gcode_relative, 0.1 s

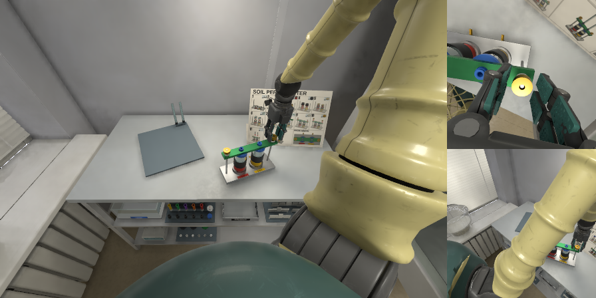R 436 -595 194, 0 1 -100, -42 -91 -1, 41. Head -39 45. Camera 113 -51 705, 55 -44 -71, -63 -78 0

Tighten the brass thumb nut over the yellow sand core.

G91 G1 X0.1 Y0.1 Z-0.6 A0.0 B0.0 C-0.6 S1.9
